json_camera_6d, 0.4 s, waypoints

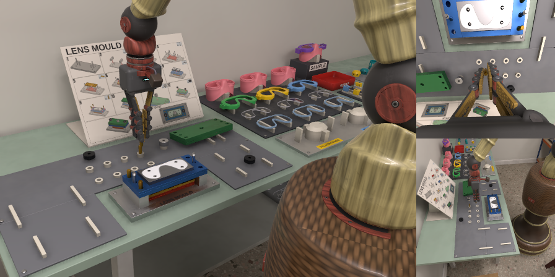R -170 -17 1032, -5 89 46, -80 24 -55, 8. Base. Camera 573, 4 -89 -46
{"arm": {"position": [-0.170, -0.017, 1.032], "rotation": [0.598, 0.397, -0.696, -0.800, 0.240, -0.550], "gripper": 0.008}, "base": [0.000, 0.000, 0.000]}

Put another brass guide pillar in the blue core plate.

{"arm": {"position": [-0.029, -0.017, 0.951], "rotation": [0.599, 0.391, -0.699, -0.800, 0.243, -0.549], "gripper": 0.000}, "base": [0.000, 0.000, 0.000]}
